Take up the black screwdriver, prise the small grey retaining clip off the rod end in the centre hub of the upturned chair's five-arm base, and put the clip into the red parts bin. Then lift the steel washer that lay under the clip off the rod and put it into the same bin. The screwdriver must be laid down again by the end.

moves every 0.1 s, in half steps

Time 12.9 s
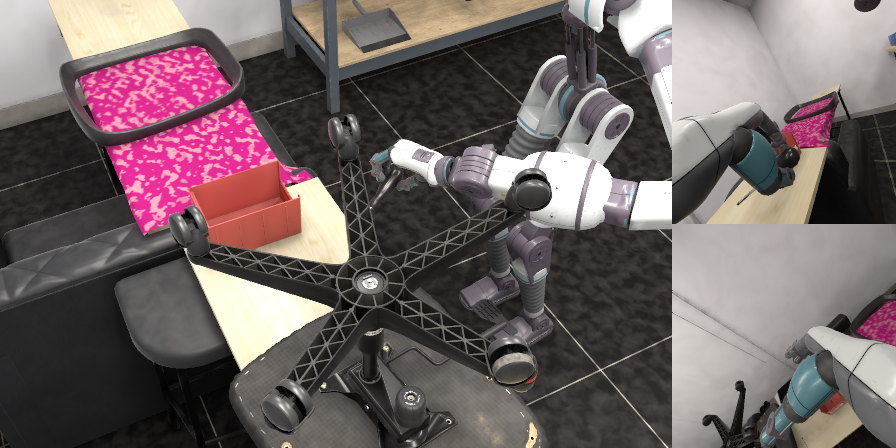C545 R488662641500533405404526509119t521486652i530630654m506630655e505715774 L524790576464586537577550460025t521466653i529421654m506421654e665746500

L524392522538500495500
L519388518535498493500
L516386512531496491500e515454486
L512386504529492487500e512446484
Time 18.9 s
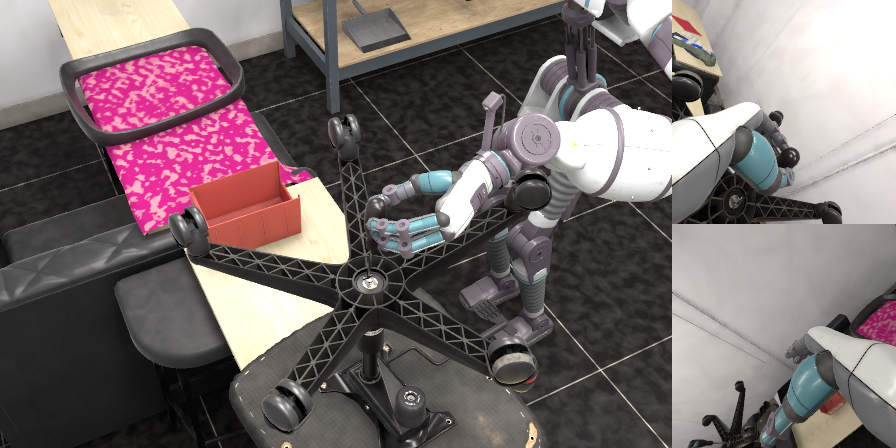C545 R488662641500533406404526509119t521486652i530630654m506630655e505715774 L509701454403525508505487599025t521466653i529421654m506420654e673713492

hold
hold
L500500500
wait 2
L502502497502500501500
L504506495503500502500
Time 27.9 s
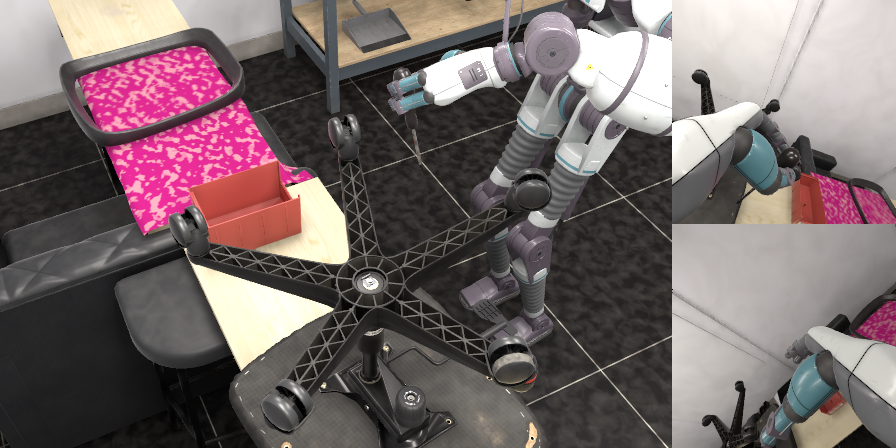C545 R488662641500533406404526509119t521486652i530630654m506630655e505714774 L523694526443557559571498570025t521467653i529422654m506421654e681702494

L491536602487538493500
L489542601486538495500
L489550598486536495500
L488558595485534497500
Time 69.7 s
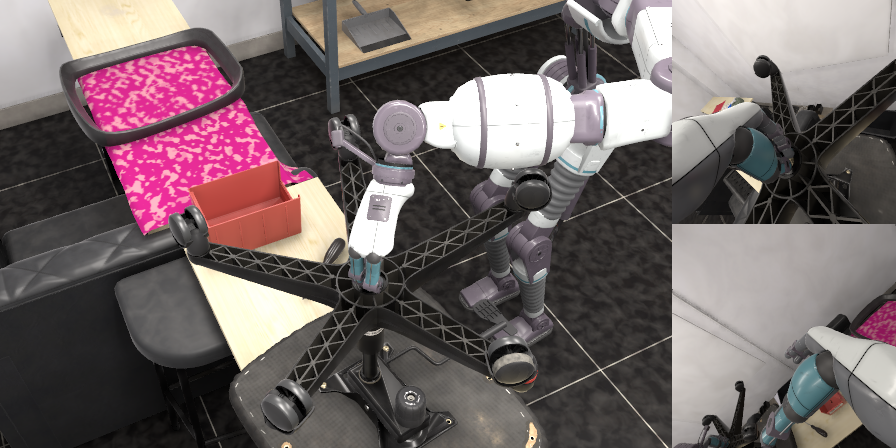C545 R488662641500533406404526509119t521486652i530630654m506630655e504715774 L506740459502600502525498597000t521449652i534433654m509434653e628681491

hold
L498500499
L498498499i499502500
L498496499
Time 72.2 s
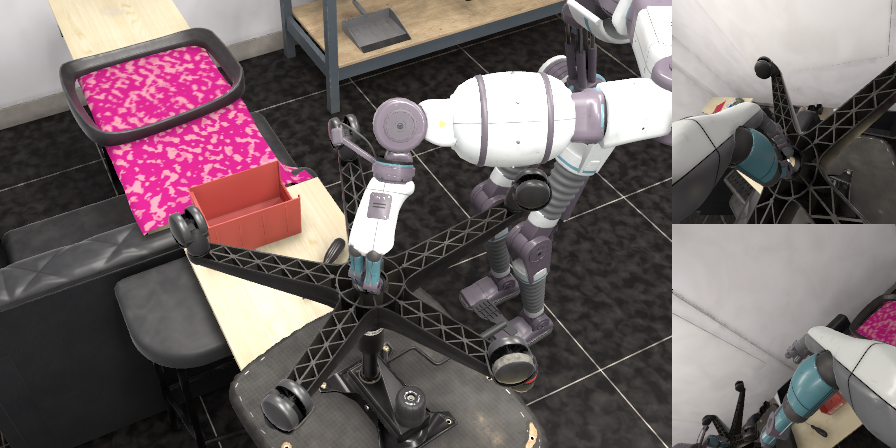C545 R488662641500533406404526509119t521486652i530630654m506630655e505715774 L506739459502600502525498597006t521455653i534429655m509429654e628680491

L499508502
L500508500
L500508500
L500508500
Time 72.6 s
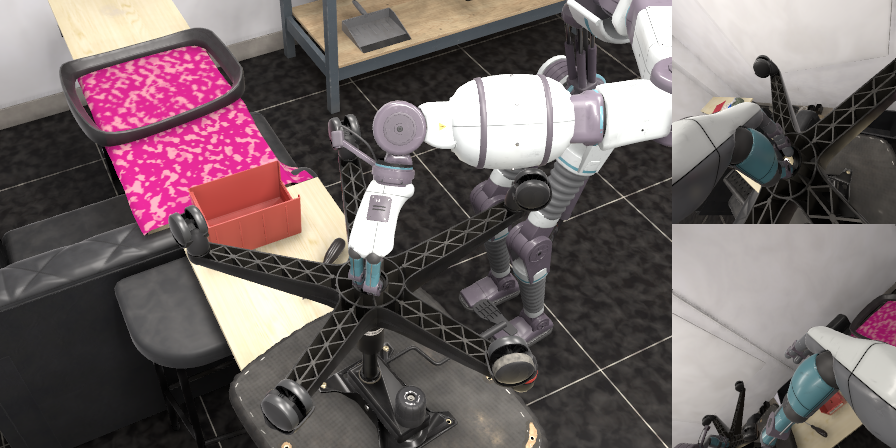C545 R488662641500533406404526509119t521486652i530630654m506630655e505714774 L506740459502600502525498597006t521456653i534429655m509429654e628681491

hold
hold
Lm501500501
hold
Lt500498500i500502500m500501501
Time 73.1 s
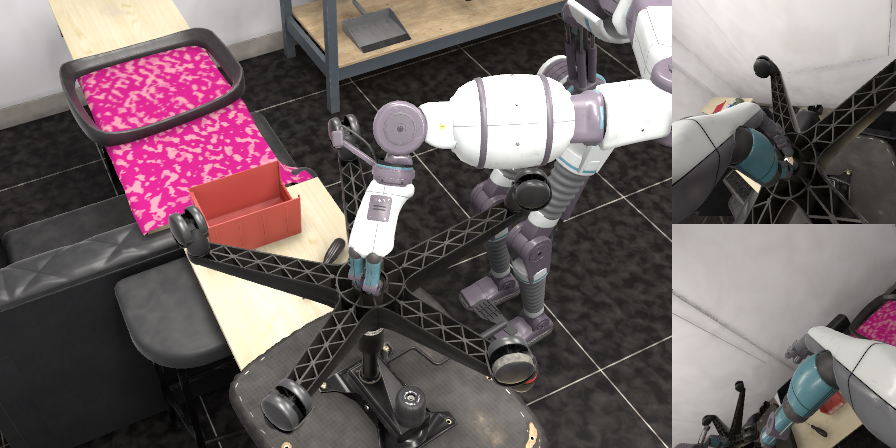C545 R488662641500533406404526509119t521486652i530630654m506630655e505715774 L506740459502600501525498597006t521455653i534429655m509430654e628681491

Lt500496500i500505500m500503500
Lt500496500i500506500m500505500
Lt500496500m500499500
Lt500496500m500498500
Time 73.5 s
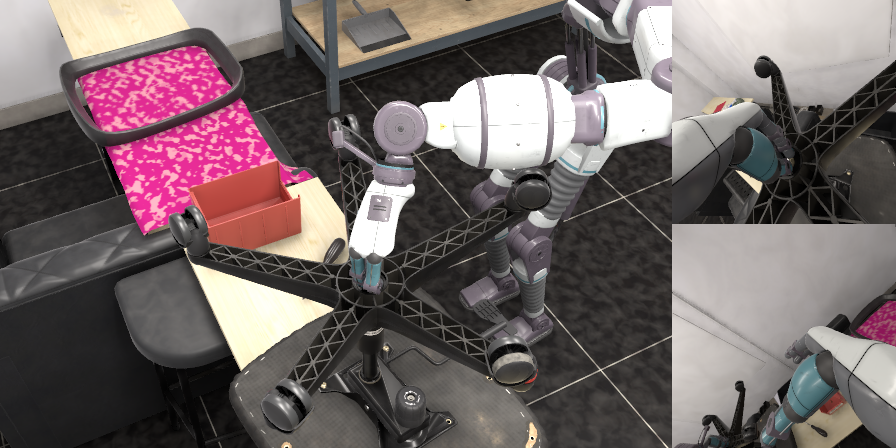C545 R488662641500533406404526509119t521486652i530630654m506630655e505715774 L506740459502600501525498597000t521452653i534432656m509432654e628681491

Lt500498499i499504498m500501499
Lt500495498i499505498m500504499
hold
Lm499503500
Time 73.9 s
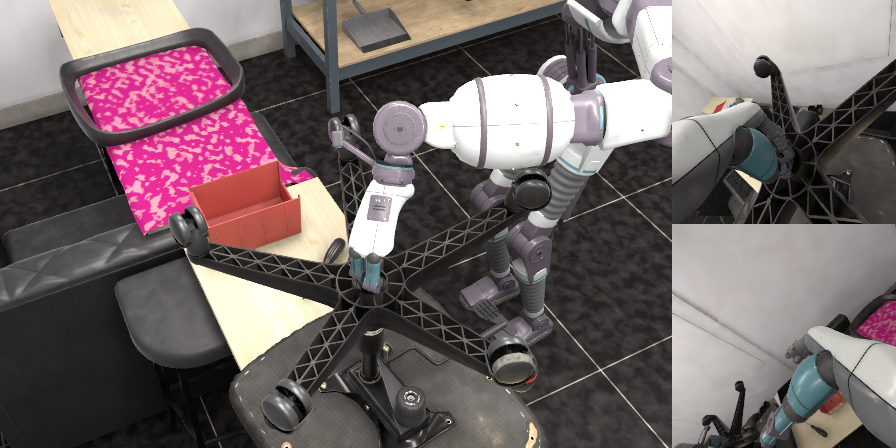C545 R488662641500533406404526509119t521486652i530630654m506630655e505715774 L506740459502600501525498597000t521450653i534434655m509434653e628681491

L500506500i499503499
hold
L500504500i499504499
hold
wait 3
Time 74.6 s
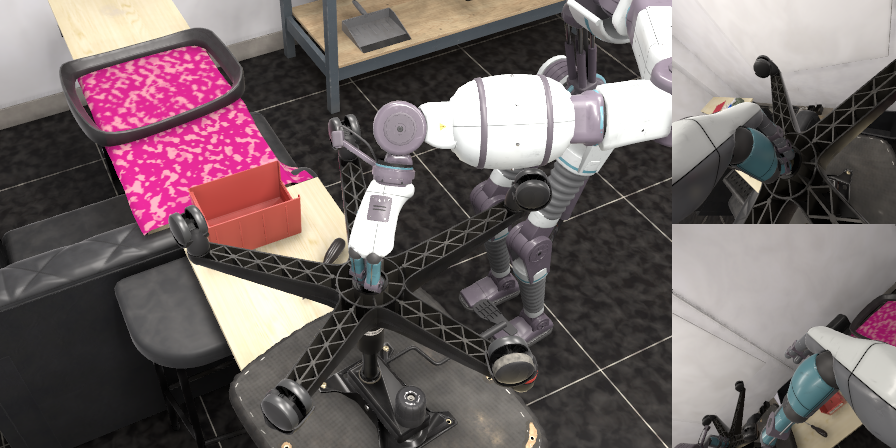C545 R488662641500533406404526509119t521486652i530630654m506630655e505715774 L506740459502600502525498597000t521450653i534435655m508436654e628681491

L500502500
hold
L500500500
hold
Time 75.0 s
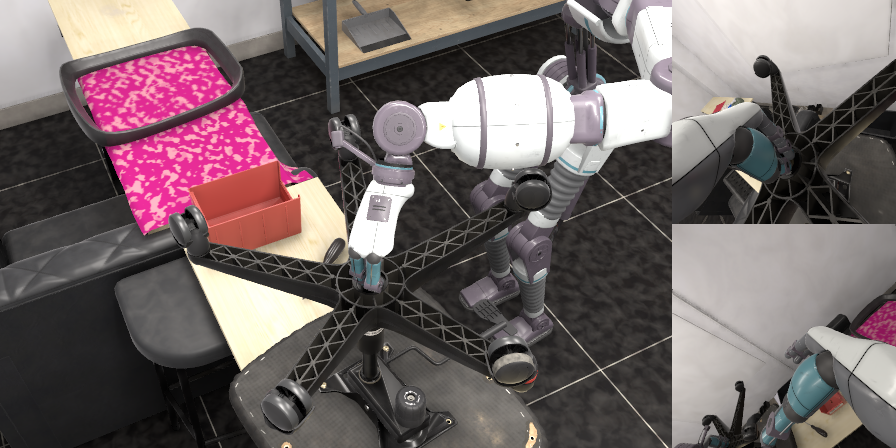C545 R488662641500533406404526509119t521486652i530630654m506630655e505715774 L506740459502600502525498597000t521450653i534435655m508436654e628681491

Lt501496499
Lt501495499
Lt501497499
Lt501497499
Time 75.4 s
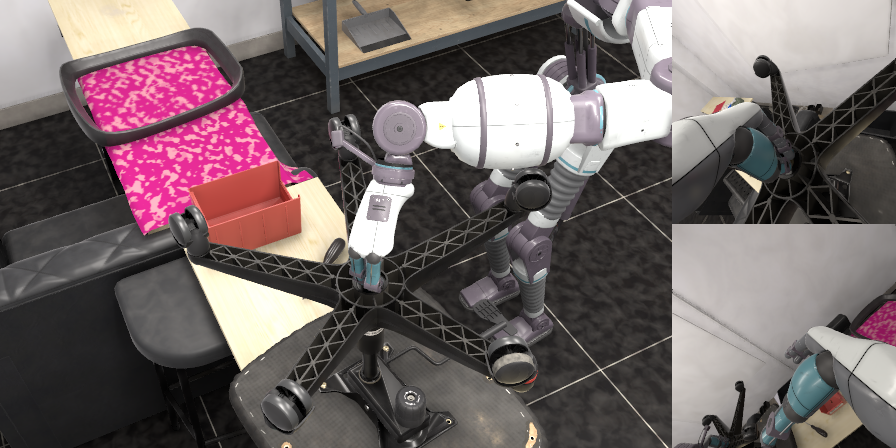C545 R488661641500533406404526509119t521486652i530630654m506630655e505714774 L506740459502600502525498597000t521450653i534435655m508435654e628681491

hold
L497500500
hold
hold
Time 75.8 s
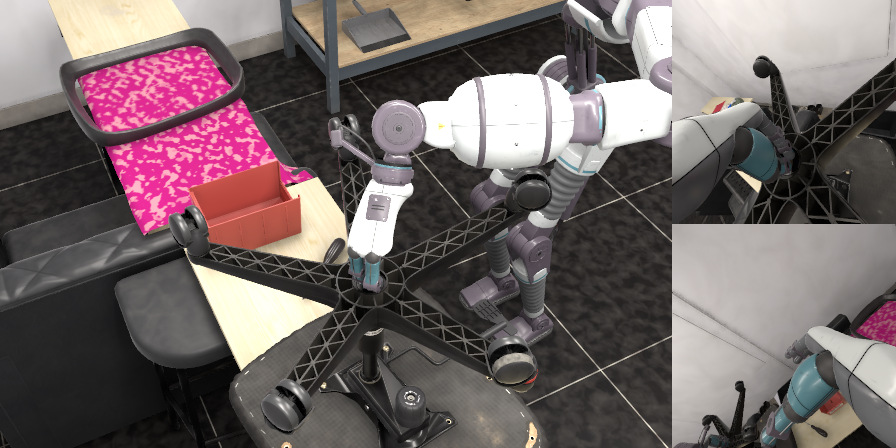C545 R488661641500533406404526509119t521486652i530630654m506630655e505714774 L505740459502600502525498597000t521450652i533436655m508435654e628681491

L500500500t501495499m500501499
Lt501494499i499504499m500502499
Lt501493498
Li499504498m500503499
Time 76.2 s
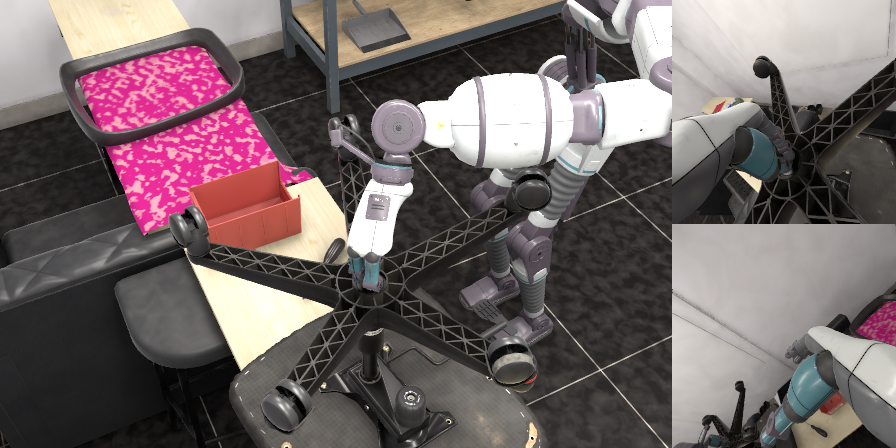C545 R488662641500533406404526509119t521486652i530630654m506630655e505714774 L505740459502600502525498597000t521449653i533436655m508436654e628681491

Lt501498499i500500499m500501500
L501500498501500498500t500501500i500499499m500499500
L501498498502500497500t500504501i500497501m500497501
L504498498t500506501i500494501m500494501
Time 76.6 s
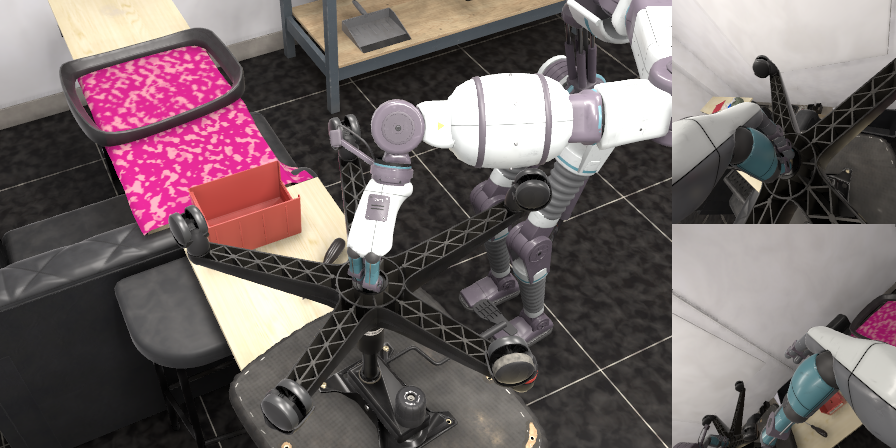C545 R488662641500533406404526509119t521486652i530630654m506630655e505714774 L506739459503600503526497597000t521450653i534434654m509435654e627681491

L504498498t500506500m500494500
Lt500503500i500496500
hold
L500502500
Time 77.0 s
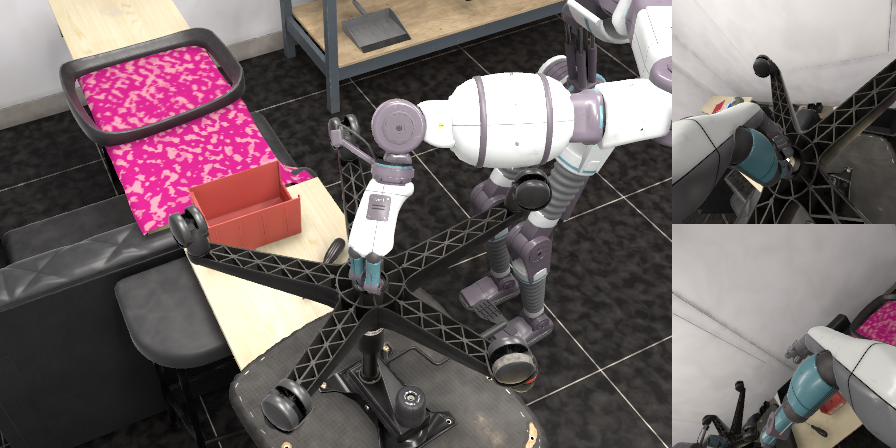C545 R488662641500533406404526509119t521486652i530630654m506630655e505714774 L506739459504600503525496597005t521455653i534429655m509429654e627681491

L500504500
L500506500
L500506500
L500506500
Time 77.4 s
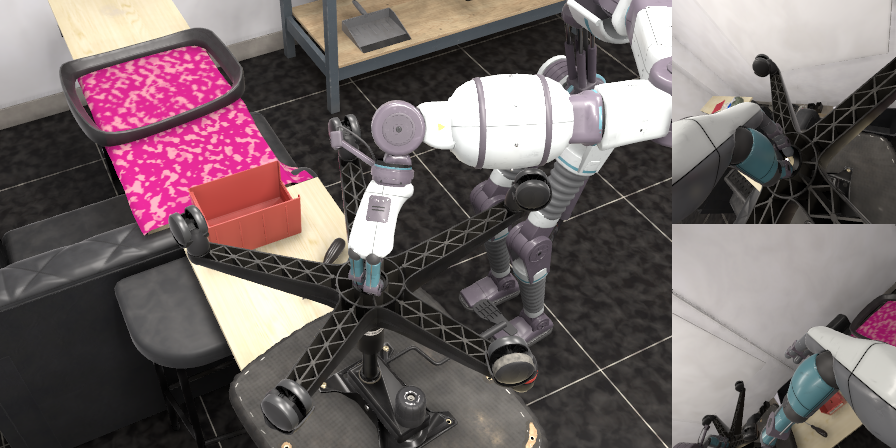C545 R488662641500533406404526509119t521486652i530630654m506630655e505714774 L506740459504600503525496597006t521455653i534429655m509429654e627681491

L500508500m501500501
hold
Li500500499
L500508500
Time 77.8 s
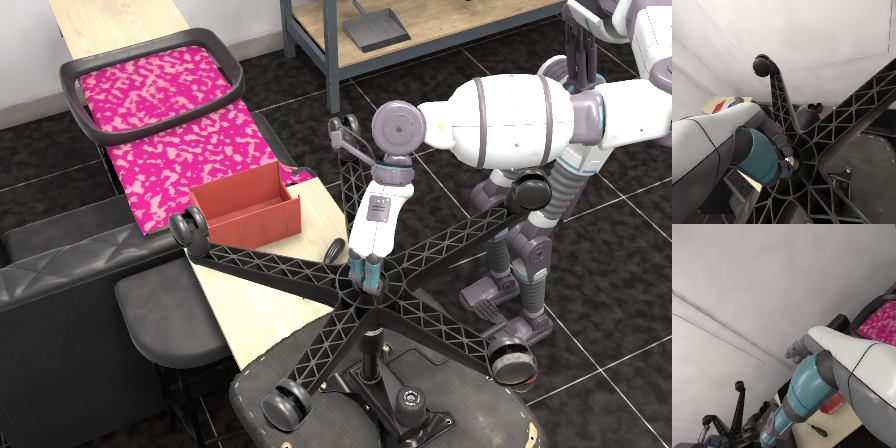C545 R488662641500533406404526509119t521486652i530630654m506630655e505715774 L506740459503600502525497597005t521455653i534429654m509430654e627681491

L500508500m500499500
Lm500498501
Lt500499500m500500501
Lt500495500i500503501m500504501
L503508500
L504508498t500495500i500504500m500505500
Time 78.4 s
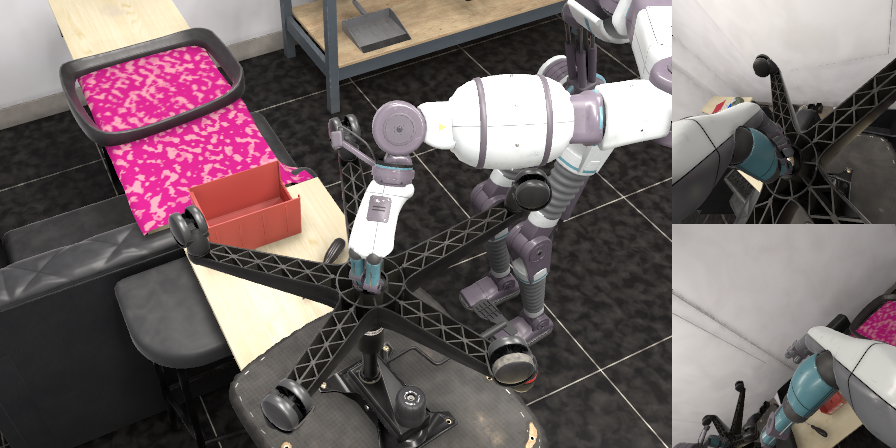C545 R488662641500533406404526509119t521486652i530630654m506630655e505715774 L506740459503600502525497597000t521452653i534430655m509433655e628681491

Lt500498500i500504500m500501500
L504510498t500497499i499503499m500501499
Lt501495498i499504499m499502499
L503510500i499503498
Lt501494498i499505498m500503499
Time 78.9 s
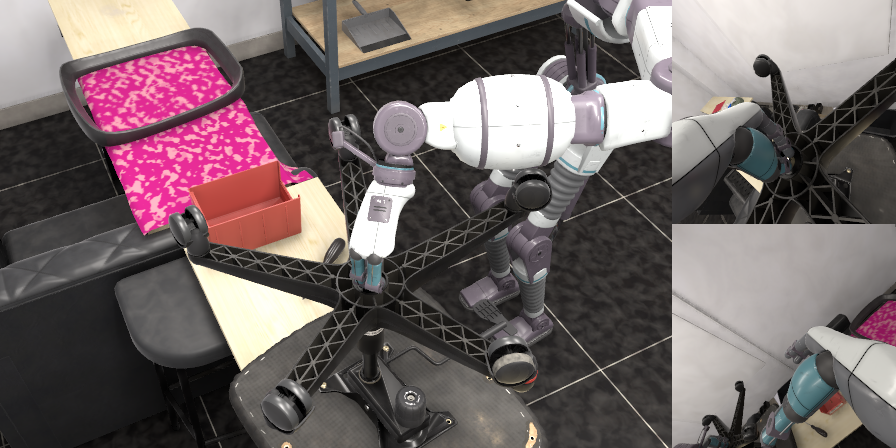C545 R488662641500533406404526509119t521486652i530630654m506630655e505715774 L506740459503600502526497597000t521450653i534431655m509436654e628681491

L503508500
L503506500
hold
hold
L501504498
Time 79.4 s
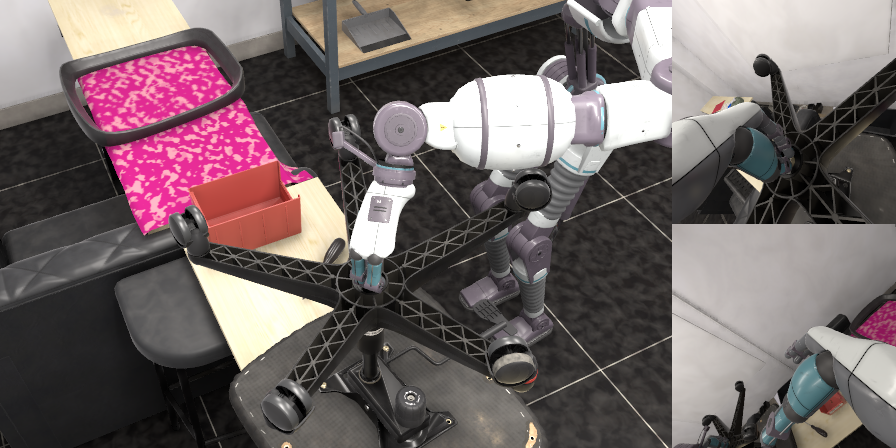C545 R488662641500533406404526509119t521486652i530630654m506630655e505715774 L507740459503600503525497597000t522450653i534432655m509436654e628681491

L500502500
L500500500
Le499492502
hold
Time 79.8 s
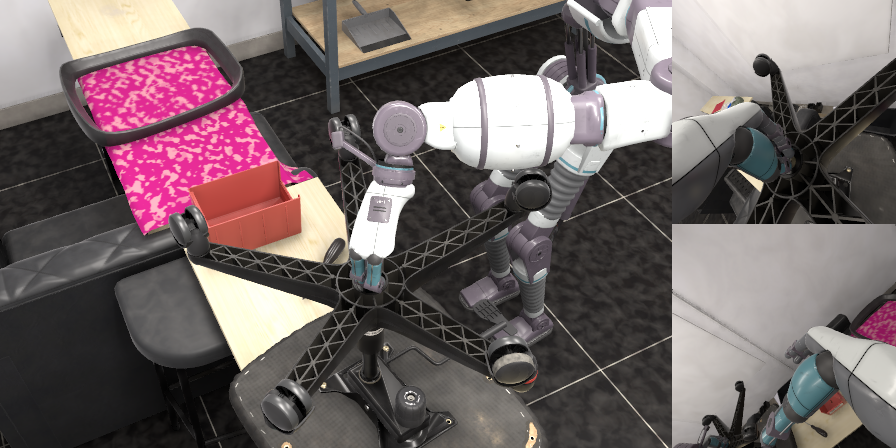C545 R488662641500533406404526509119t521486652i530630654m506630655e505714774 L506740459503600503525496597000t522449653i534432654m509436654e628681491

L500500500
Lt500496499
L500502500
hold
L500500500499500502500t500499500i499500500m499500500
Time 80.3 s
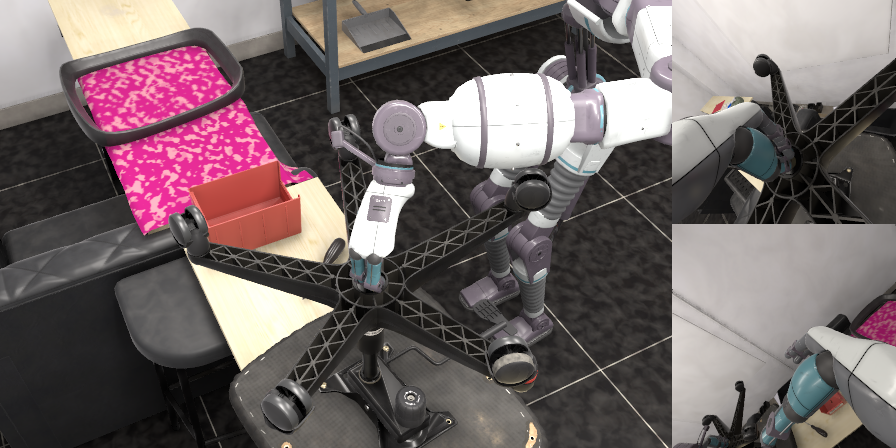C545 R488662641500533406404526509119t521486652i530630654m506630655e505714774 L506740459503600503525496597000t522449653i534434654m509436654e628680491

L500498500t500503500i500498500m500496500
L499498502499500504500t500505500i500496500m500494500
L499498502499500509500t500505500
L500500500500500510500
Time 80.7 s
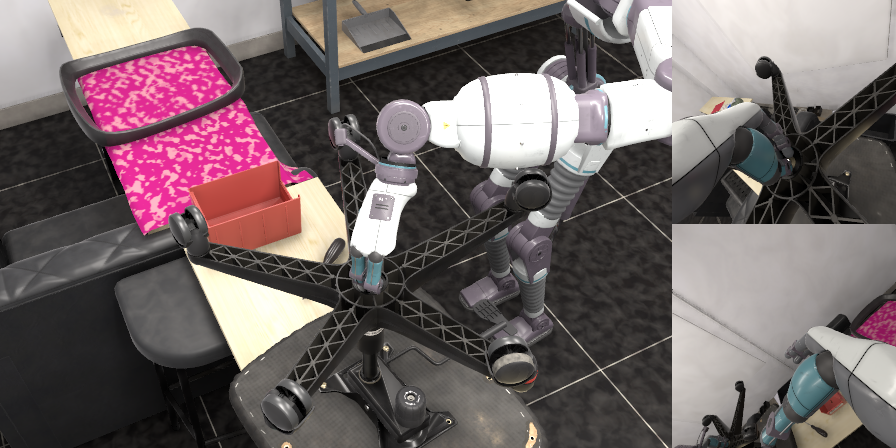C545 R488662641500533406404526509119t521486652i530630654m506630655e505714774 L506739459500600502525498597002t521453653i533431654m509431654e629681491

L503502500501500508500i500499501
hold
L500504500
L497504500
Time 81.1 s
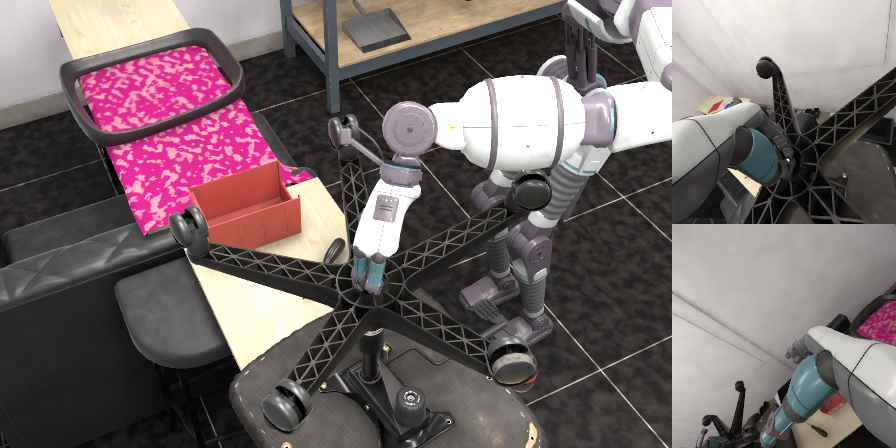C545 R488661641500533406404526509119t521486652i530630654m506630655e505714774 L506740459496600502525499597004t521454653i533429655m509430654e632682491

L499506502
L500506500
L500506500
Lm500499501
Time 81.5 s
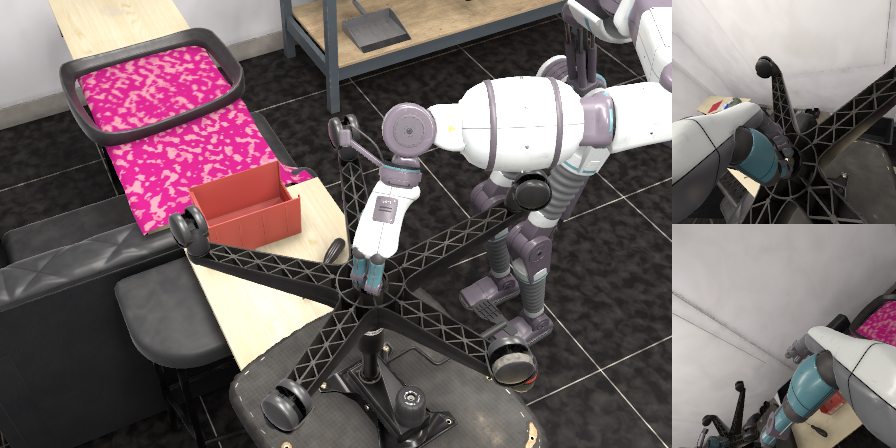C545 R488661641500533405404526509119t521486652i530630654m506630655e505714774 L506740459496600502526499597004t521454653i533430655m509430654e631682491

hold
L500506500500500500500
hold
Li500500499
L501506498506500499500m500498502
L500506497510500497500
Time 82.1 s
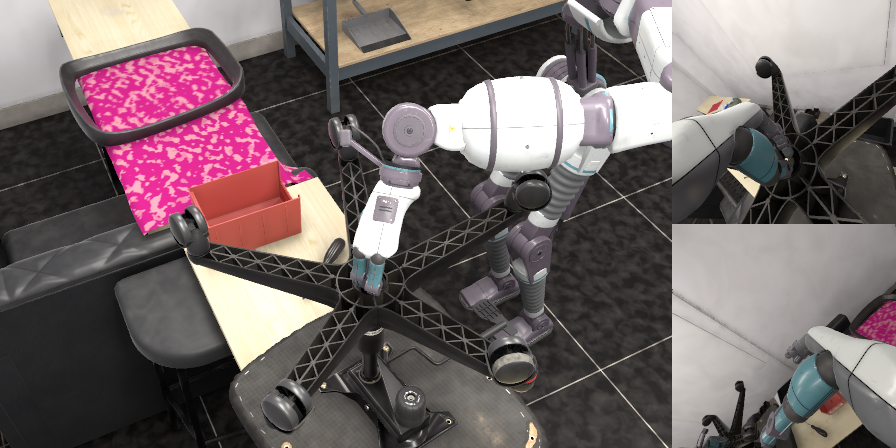C545 R488662641500533406404526509119t521486652i530630654m506630655e505714774 L506740459496600503526498597003t521454653i533430654m509430654e631682491

L500506497512500497500
L498506496512500497500i500500501
L500508497510502497500
Lm500497502
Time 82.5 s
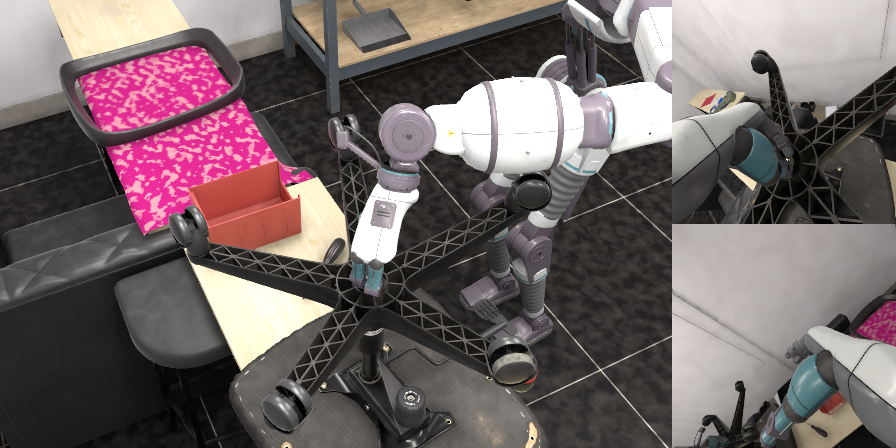C545 R488662641500533406404526509119t521486652i530630654m506630655e505714774 L506740458498599510526490596003t521454653i533429655m509431654e630682491

hold
hold
L502508501492498501500
L502508504483498503500m500496502
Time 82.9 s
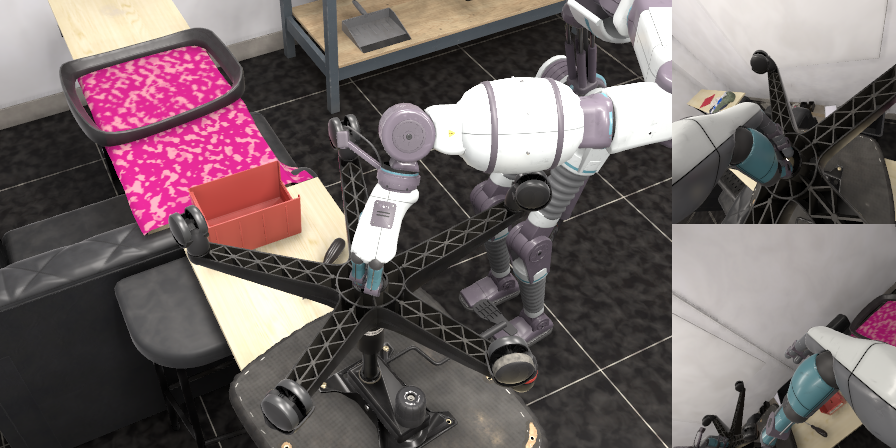C545 R488662641500533406404526509119t521486652i530630654m506630655e505714774 L506740459498600509526492596003t521454653i533430655m509431654e630682491

L502508504479498502500
L500508503483500500500e504492501
L500506503486500499500m501495502e497494500
L500506500490500500500
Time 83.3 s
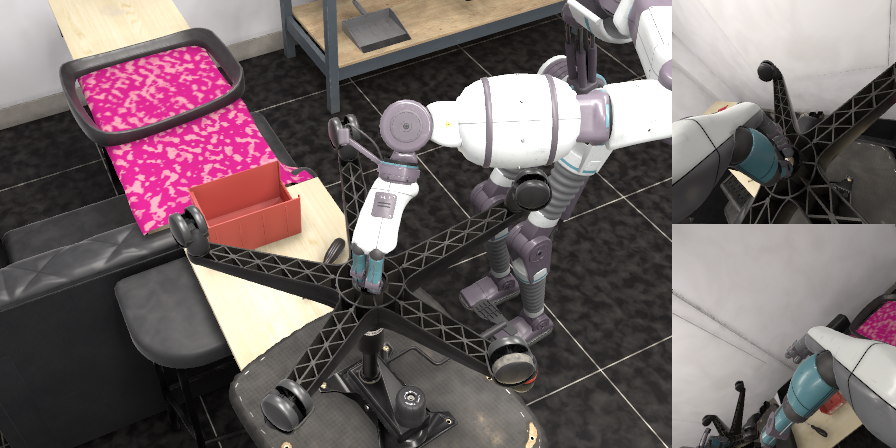C545 R488662641500533406404526509119t521486652i530630654m506630655e504715774 L506740459497600495526505597004t521454653i533430655m509430655e631681491

L500506500494500501500
Lt500501501
Lm500502499
Lm500503499
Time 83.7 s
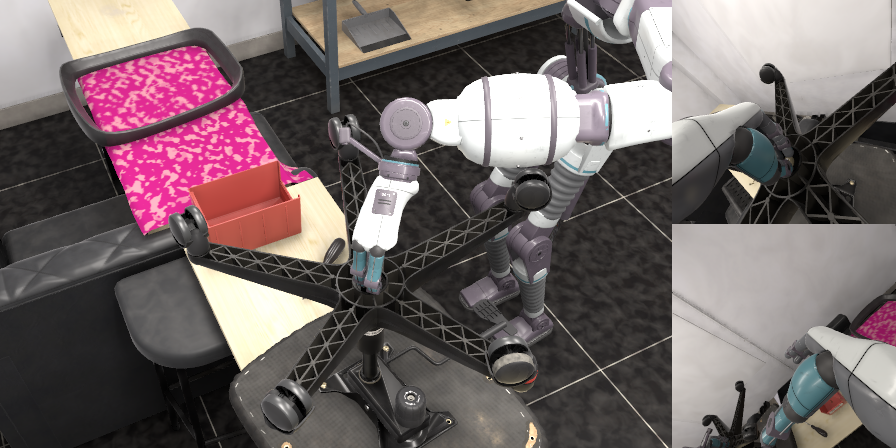C545 R488661641500533405404526509119t521486652i530630654m506630655e504715774 L506740459496600493526508596005t521454653i533430655m510427656e631681491

Lm499503499
hold
Lm500501499
hold
hold
Lt500502500
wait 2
L501504496503500500500
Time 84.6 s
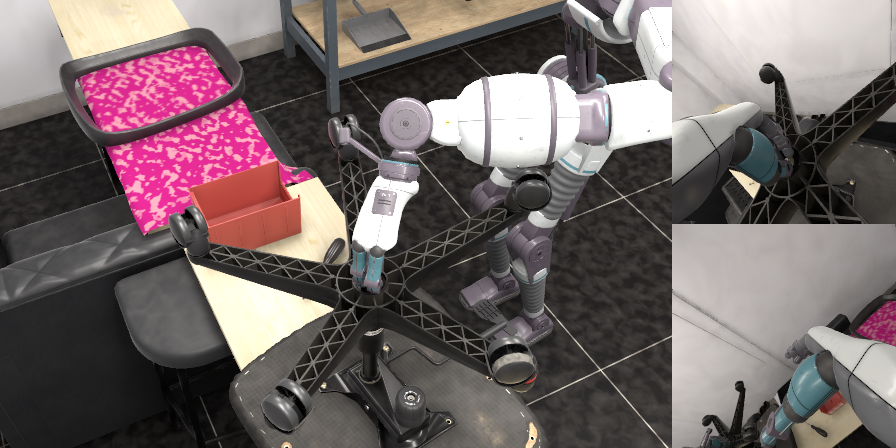C545 R488662641500533406404526509119t521486652i530630654m506630655e504715774 L506740459497600493526507596004t521454653i533430655m509430654e631681491

L501502496507500497500t500502501
L501502496508500499500
L500502497508500499500
L500506497
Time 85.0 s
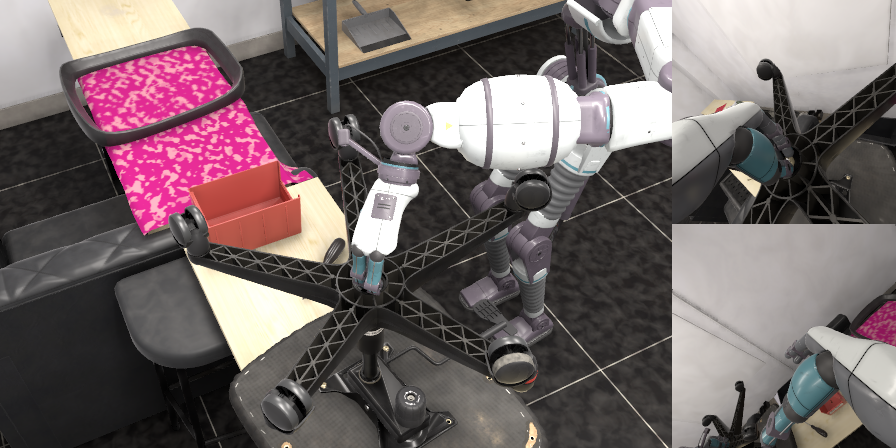C545 R488662641500533406404526509119t521486652i530630654m506630655e504715774 L506740459498600499526501597005t522455654i533430655m509430654e631681491

L500508500t499501500
L500508500
hold
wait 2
L498508499499500494500
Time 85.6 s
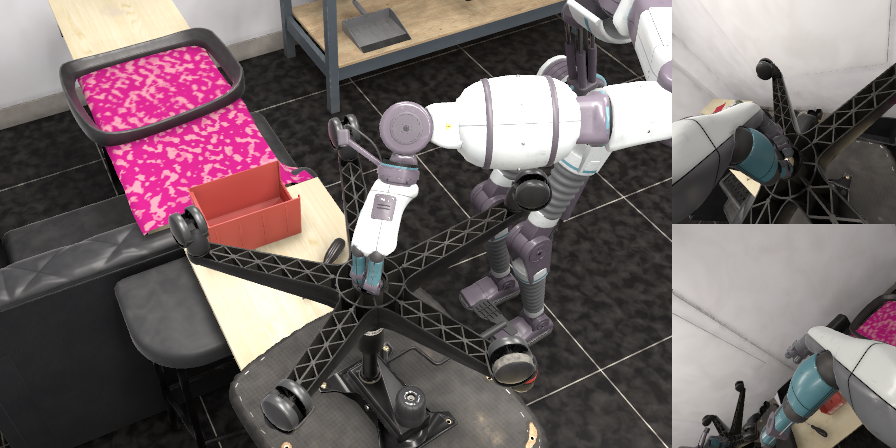C545 R488662641500533405404526509119t521486652i530630654m506630655e504715774 L506740459498600499526501597004t521455653i533430655m509430654e631681491

L498506499501500491500
L498506499500500493500m500499501
hold
Lt500499500
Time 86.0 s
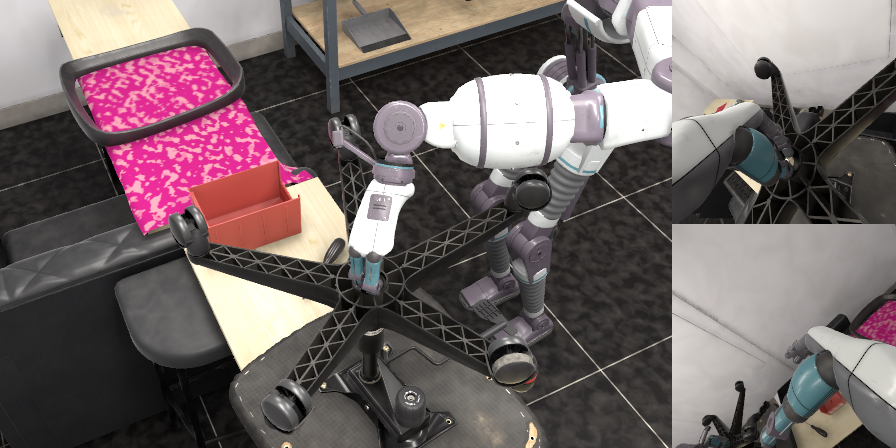C545 R488662641500533406404526509119t521486652i530630654m506630655e504715774 L506740459502600500526500597005t521455653i533430655m509430654e628681491

Lm499499501
Lt500498500i500502500m500501501
Lt500494500i500506500m500505500
hold
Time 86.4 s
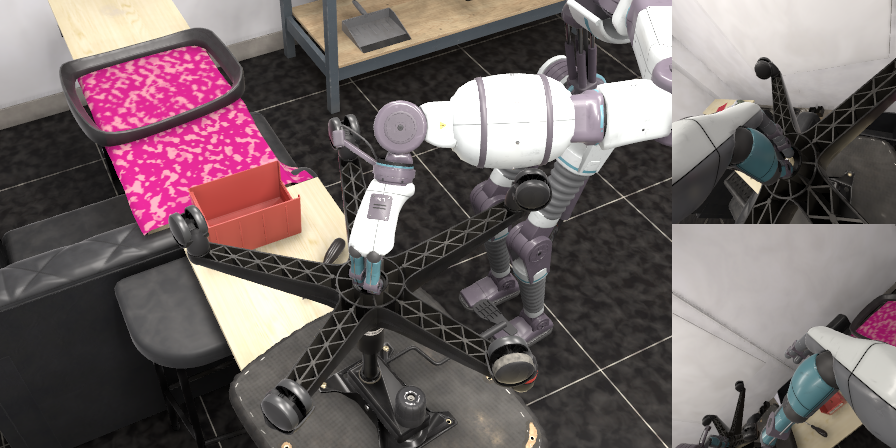C545 R488662641500533405404526509119t521486652i530630654m506630655e504715774 L506740459502600499526500597003t521455654i533431655m509431655e628681491

Lt500496499i500502499m500501499
Lt501490497i499505498m500504498
Lt501486496i499507498m500505498
Lt501484495i498508497m499506498
